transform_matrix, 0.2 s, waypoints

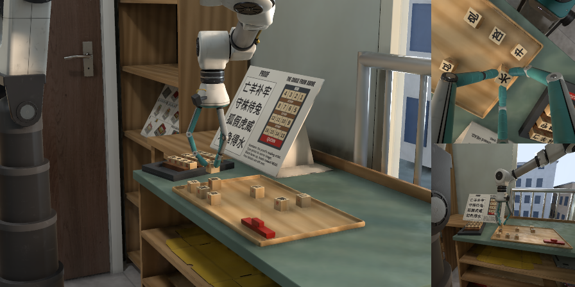R 455 -106 857, 0 -1 -100, -1 100 -1, 25, tips 0 -16 199, 17 8 199, -19 10 199. Base. Camera -399 -1488 1267, 52 83 -22, 85 -53 0
matrix: -1.000 -0.008 -0.001 0.455 -0.008 1.000 -0.006 -0.106 0.002 -0.006 -1.000 0.857; gripper: 0.025; thumb: 0.000 -0.016 0.199; index: 0.017 0.008 0.199; middle: -0.019 0.010 0.199
base: 0.000 0.000 0.000

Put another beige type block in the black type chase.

matrix: -0.999 -0.051 0.002 0.448 -0.051 0.999 -0.007 -0.031 -0.002 -0.008 -1.000 0.861; gripper: 0.010; thumb: 0.000 -0.015 0.198; index: 0.012 0.007 0.198; middle: -0.014 0.008 0.198
